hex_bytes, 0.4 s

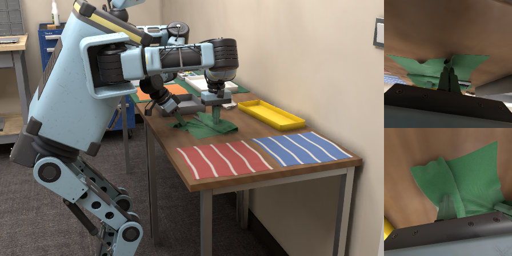R 88 573 1679, 0 100 -1, -93 -1 -37, 0. L -45 579 1687, 55 82 17, -30 0 95, 2. Base. Camera 1381, 0 34 94, 100 1 0

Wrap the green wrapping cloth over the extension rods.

80A6DD7FF800800800FF6800800800800800800FFF800800800
